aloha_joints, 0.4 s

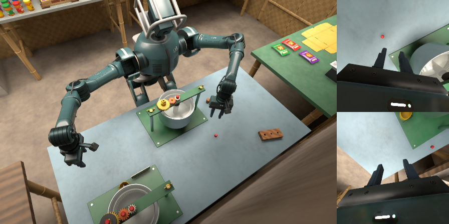R joints 120 66 -99 51 -93 111 -84, 440 -602 282, 0 -1 -100, 93 -38 0, 55. L joints 118 19 -113 78 -62 76 10, 535 69 212, 9 -10 -99, -67 -74 1, 35. Torso joints 256. Base. Camera 839 -469 1061, -45 32 -84, 53 85 5
[2.054, 0.335, -1.978, 1.367, -1.089, 1.322, 0.180, 0.31, 2.091, 1.151, -1.733, 0.896, -1.616, 1.945, -1.466, 0.50, 0.256, 0.000, 0.000, 0.000]

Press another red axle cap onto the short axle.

[1.883, 0.237, -2.072, 1.087, -1.091, 1.328, 0.019, 0.31, 2.093, 1.148, -1.733, 0.892, -1.617, 1.948, -1.468, 0.50, 0.255, 0.000, 0.000, 0.000]
